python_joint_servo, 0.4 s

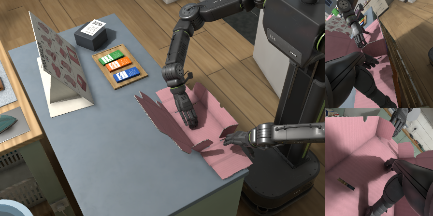R joints 63 36 -83 83 100 -51 -53, 516 -78 858, 2 2 -100, 6 100 2, 81, tips 13 -31 89, 18 110 90, 3 110 91, -11 111 88, -26 106 69. L joints 89 60 -117 108 109 -32 -45, 448 188 892, 1 0 -100, -26 97 0, 81, tips 13 18 99, 18 -88 104, 3 -89 105, -10 -91 101, -23 -87 86. Torso joints 756. Base. Camera 1077 807 2089, -30 -59 -75, -87 50 -5
right.servo_j([1.104, 0.635, -1.451, 1.443, 1.742, -0.882, -0.931])
right.gripper.move(0.081)
right.move_thumb(0.013, -0.031, 0.089)
right.move_index(0.018, 0.110, 0.090)
right.move_middle(0.003, 0.110, 0.091)
right.move_ring(-0.011, 0.111, 0.088)
right.move_little(-0.026, 0.106, 0.069)
left.servo_j([1.559, 1.050, -2.044, 1.880, 1.895, -0.566, -0.780])
left.gripper.move(0.081)
left.move_thumb(0.013, 0.018, 0.099)
left.move_index(0.018, -0.088, 0.104)
left.move_middle(0.003, -0.089, 0.105)
left.move_ring(-0.010, -0.091, 0.101)
left.move_little(-0.023, -0.087, 0.086)
torso.move(0.756)
base.move(0.000, 0.000, 0.000)

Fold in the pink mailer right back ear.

right.servo_j([1.100, 0.620, -1.464, 1.419, 1.733, -0.890, -0.932])
right.move_thumb(0.014, -0.028, 0.092)
right.move_middle(0.003, 0.107, 0.094)
right.move_ring(-0.010, 0.112, 0.087)
left.servo_j([1.679, 0.976, -1.988, 1.869, 1.959, -0.692, -0.713])
left.gripper.move(0.068)
left.move_thumb(0.013, 0.004, 0.105)
left.move_index(0.018, -0.076, 0.105)
left.move_middle(0.003, -0.074, 0.105)
left.move_ring(-0.010, -0.076, 0.102)
left.move_little(-0.023, -0.076, 0.091)
torso.move(0.754)
